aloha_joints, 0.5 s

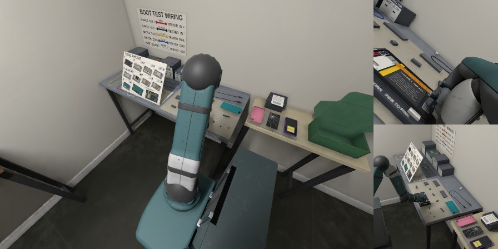R joints 76 25 140 -43 6, 195 -468 886, 15 -34 -93, 14 -92 36, 0, tips 21 44 81, 17 48 125, 6 43 74. Torso joints 593. Base. Head -59 50. Camera -22 110 1540, 33 -55 -77, -86 -51 0
[1.328, 0.435, 2.437, -0.742, 0.109, 0.00, 0.021, 0.044, 0.081, 0.017, 0.048, 0.125, 0.006, 0.043, 0.074, 0.593, 0.000, 0.000, 0.000, -1.035, 0.874]

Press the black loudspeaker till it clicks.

[1.330, 0.423, 2.434, -0.708, 0.106, 0.00, 0.021, 0.044, 0.081, 0.018, 0.047, 0.124, 0.006, 0.043, 0.075, 0.592, 0.000, 0.000, 0.000, -1.033, 0.875]
